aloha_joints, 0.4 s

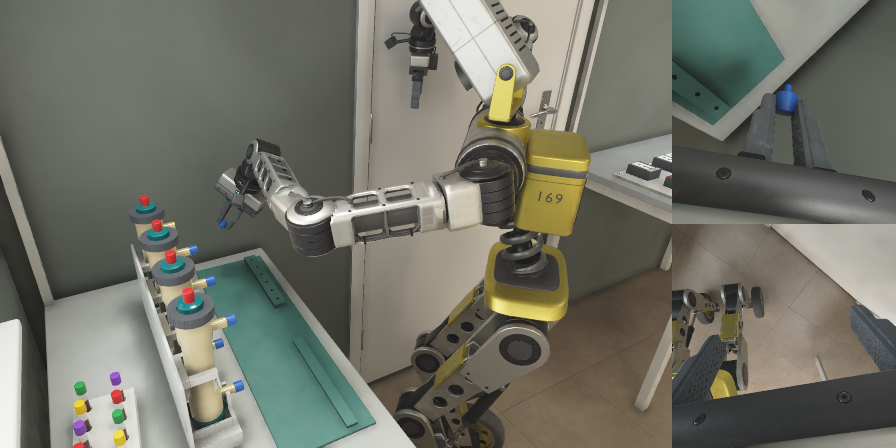R joints 8 120 25 121 -50 101 -148, 275 -318 1156, 3 -7 -100, 13 -99 7, 110. L joints 78 27 -76 80 -128 77 -38, 624 134 937, 53 2 -85, 85 -1 53, 16. Torso joints 390. Base. Camera 39 1038 1503, 28 -83 -48, -94 -33 1
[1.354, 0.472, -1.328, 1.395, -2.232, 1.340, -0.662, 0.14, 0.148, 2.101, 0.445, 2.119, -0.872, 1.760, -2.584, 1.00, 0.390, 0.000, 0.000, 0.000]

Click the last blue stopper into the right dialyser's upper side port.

[1.609, 0.422, -1.560, 1.301, -2.251, 1.590, -1.315, 0.00, 0.148, 2.101, 0.445, 2.118, -0.872, 1.760, -2.585, 1.00, 0.390, 0.000, 0.000, 0.000]
